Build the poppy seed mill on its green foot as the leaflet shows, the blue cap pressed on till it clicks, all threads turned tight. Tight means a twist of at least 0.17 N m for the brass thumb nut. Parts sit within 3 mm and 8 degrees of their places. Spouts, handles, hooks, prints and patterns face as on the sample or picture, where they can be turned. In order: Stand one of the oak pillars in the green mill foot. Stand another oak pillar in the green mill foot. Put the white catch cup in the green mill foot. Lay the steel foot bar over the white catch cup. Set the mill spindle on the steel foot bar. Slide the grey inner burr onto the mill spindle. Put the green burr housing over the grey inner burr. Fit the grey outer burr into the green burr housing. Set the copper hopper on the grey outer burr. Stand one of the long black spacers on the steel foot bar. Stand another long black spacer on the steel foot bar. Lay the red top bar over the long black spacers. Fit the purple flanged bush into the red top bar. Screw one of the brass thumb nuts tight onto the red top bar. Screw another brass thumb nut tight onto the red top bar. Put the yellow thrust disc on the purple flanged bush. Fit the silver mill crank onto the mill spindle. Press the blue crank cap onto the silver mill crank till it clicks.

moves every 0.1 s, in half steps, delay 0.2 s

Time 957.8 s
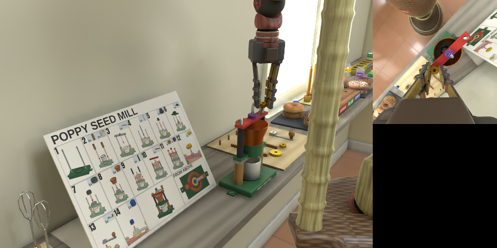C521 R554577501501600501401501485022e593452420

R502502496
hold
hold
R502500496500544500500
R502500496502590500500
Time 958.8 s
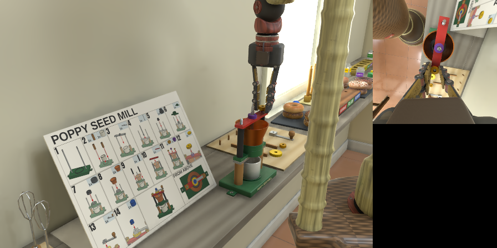C521 R554579501501600501427500568022e592453421

R502500494502618500500
R502500494502620500500
R502500494502620500500
R502500494502618500500
R502500494502618498500
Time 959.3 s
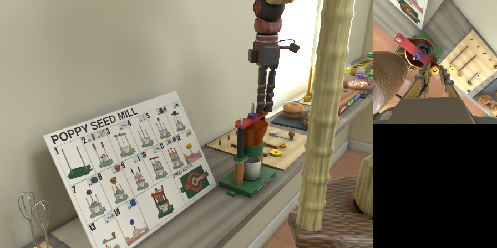C521 R554579501501600500511500599022e592453421

R502500494502620498500
R502500494502620498500
R500500494502618498500
R500500494502618498500
R500500494502618498500
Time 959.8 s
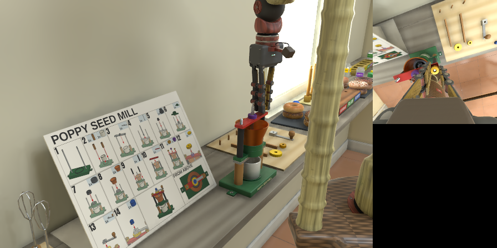C521 R555579501500600500595500533022e592453422

R500500494502620498500
R500500494502620498500
R500500494502618498500
R500500494502618500500
R500500494502618500500
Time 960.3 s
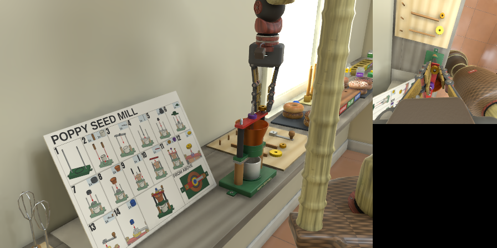C521 R555579501501600501583500444022e592453421

R500500494502620500500
R500500494502620500500
R500500494502618500500
R500500496502618500500
R500500496502618500500
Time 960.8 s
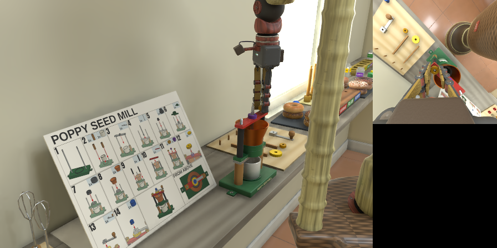C521 R555579501501600500485501401022e592453421

R500500496502612500511
R500500496502574498500
R500500496502532498500
hold
hold
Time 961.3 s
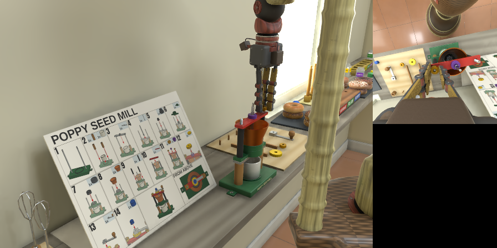C521 R555579501501600500423501436022e592453422

R502498496502500500500
hold
hold
hold
hold
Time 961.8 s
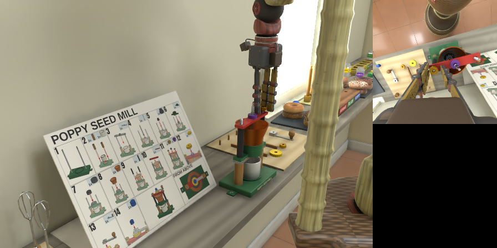C521 R554580501501600501422501437033e592453421

R502496498500454500500
R502496498498408500500
R502496498498382500500
R502496498498380500500
R502498498500380500500
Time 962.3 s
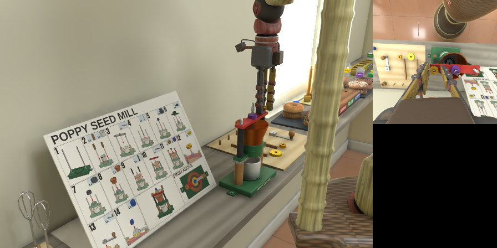C521 R554580501501600500463501407033e592453422

R502498498500382500500
R502496496498382500500
R502496496498380500500
R502496498498380500500
R504496498498380500500
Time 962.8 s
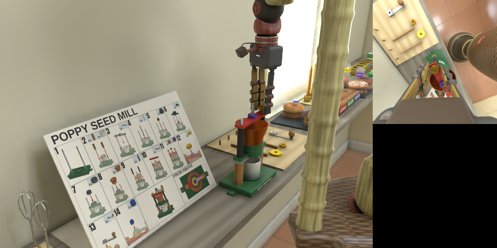C521 R554580501501600501570500428033e592453421

R502496498498382500500
R502498498500382500500
R502498498500382500500
R502496498498380500500
R502496498498380500500
